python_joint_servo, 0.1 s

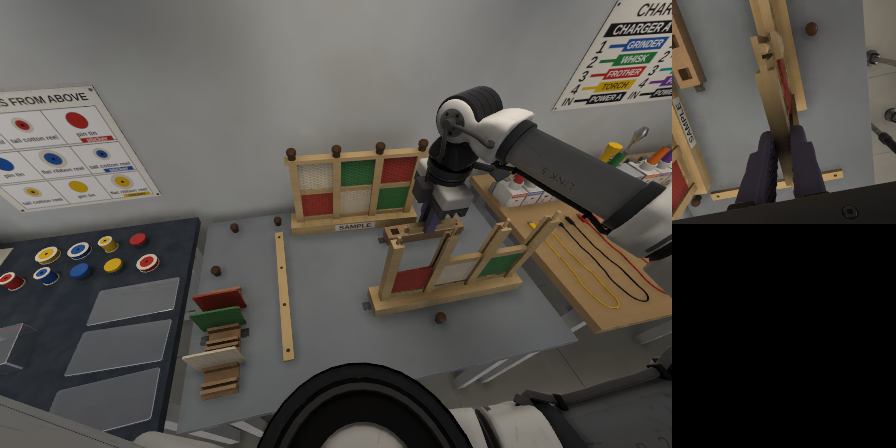R joints 72 105 -78 118 -72 93 -67, 645 -70 1051, 1 0 -100, -90 -43 -1, 13. Torso joints 664. Base. Head 14 48. Camera 247 19 1454, 65 16 -74, 24 -97 0
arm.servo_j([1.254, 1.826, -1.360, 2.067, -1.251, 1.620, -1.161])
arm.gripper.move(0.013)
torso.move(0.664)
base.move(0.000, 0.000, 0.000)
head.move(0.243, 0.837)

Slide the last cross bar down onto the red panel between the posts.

arm.servo_j([1.254, 1.800, -1.400, 2.080, -1.285, 1.597, -1.159])
arm.gripper.move(0.000)
